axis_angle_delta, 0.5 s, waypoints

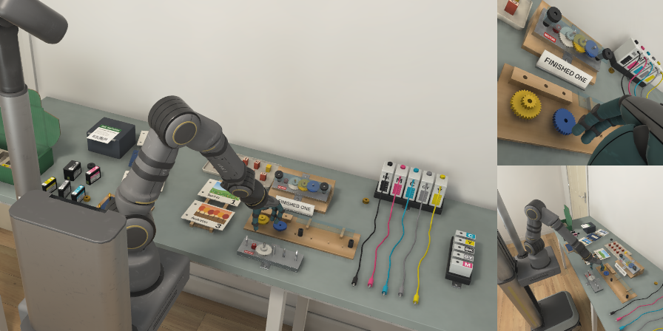R 400 -222 71, 0 1 -100, 83 -56 0, 50, tips 13 9 105, 20 70 106, 5 72 105. Base. Camera -894 -551 1166, 79 24 -56, 33 -94 7

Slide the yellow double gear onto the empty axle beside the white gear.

position: 6.9 3.4 -1.5; rotation: -0.01 0.00 -1.00 28.7; gripper: 4.5; thumb: 0.0 0.1 0.0; index: 0.0 -0.1 0.0; middle: 0.0 -0.3 0.0
base: 0.0 0.0 0.0
